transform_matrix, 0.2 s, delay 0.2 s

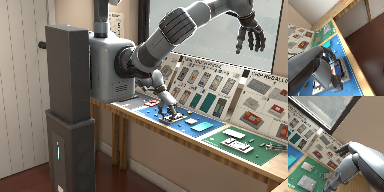R 467 -421 437, 1 0 -100, 100 0 1, 96, tips 17 -13 122, 29 106 123, 6 107 125, -18 107 121. L 436 -31 20, 1 0 -100, -17 98 0, 21, tips 18 -21 108, 26 -72 110, 6 -44 73, -13 -41 65. Base. Camera -720 -1128 667, 63 70 -32, 75 -66 3
right matrix: -0.003 1.000 0.006 0.467 1.000 0.003 0.002 -0.421 0.001 0.006 -1.000 0.437; gripper: 0.096; thumb: 0.017 -0.013 0.122; index: 0.029 0.106 0.123; middle: 0.006 0.107 0.125; ring: -0.018 0.107 0.121
left matrix: -0.985 -0.174 0.005 0.436 -0.174 0.985 -0.003 -0.031 -0.005 -0.004 -1.000 0.020; gripper: 0.021; thumb: 0.018 -0.021 0.108; index: 0.026 -0.072 0.110; middle: 0.006 -0.044 0.073; ring: -0.013 -0.041 0.065
base: 0.000 0.000 0.000

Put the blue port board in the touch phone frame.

right matrix: -0.003 1.000 0.006 0.467 1.000 0.003 0.001 -0.421 0.001 0.006 -1.000 0.437
left matrix: -0.985 -0.174 0.005 0.438 -0.174 0.985 -0.003 -0.029 -0.005 -0.004 -1.000 0.031; middle: 0.006 -0.044 0.074; ring: -0.013 -0.041 0.067
